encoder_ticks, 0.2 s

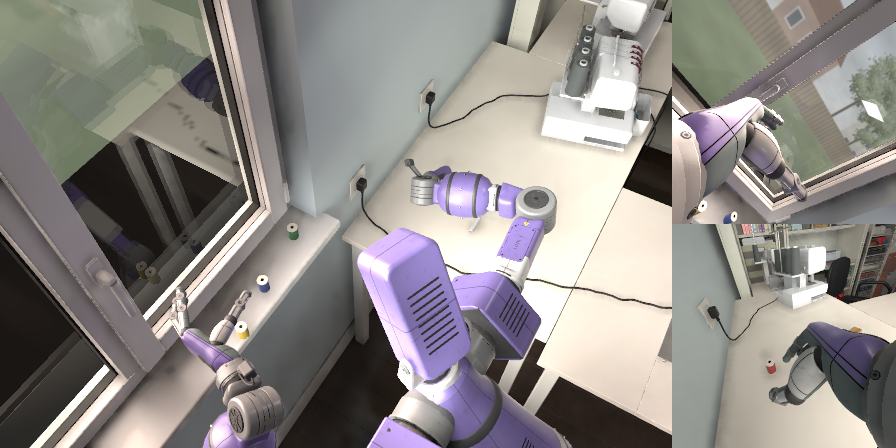R joints 74 95 -52 107 39 -88 156, 432 -627 148, 52 -34 -78, -54 -84 0, 30, tips 15 16 124, 15 78 125, 6 43 74, -10 40 66. L joints 117 43 -7 119 65 -90 120, 470 178 622, 47 -88 2, -88 -47 4, 96, tips 15 12 123, 21 -106 124, 4 -106 125, -13 -107 122. Torso joints 321. Camera -36 487 1557, 35 -47 -81, -84 -54 -4
2895,3126,1454,3266,2496,1048,3828,30,15,16,124,15,78,125,6,43,74,-10,40,66,3380,2539,1964,3404,2782,1027,3411,96,15,12,123,21,-106,124,4,-106,125,-13,-107,122,321

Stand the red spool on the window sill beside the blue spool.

2861,3122,1422,3184,2484,1112,3858,30,15,15,124,15,78,125,6,43,74,-10,40,66,3380,2539,1964,3404,2782,1027,3411,96,15,12,123,21,-106,124,4,-106,125,-13,-107,122,321
